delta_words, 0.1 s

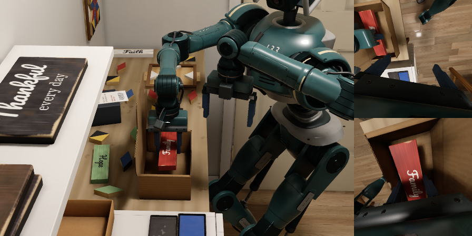R -24 881 1271, 1 100 0, -100 1 3, 50. L 136 727 1196, 0 100 0, 93 0 -37, 110. Base. Camera 978, 0 52 85, 100 0 0

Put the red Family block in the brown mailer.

R left 1 down 40 tipaway 0 close 10 L right 0 B500500500
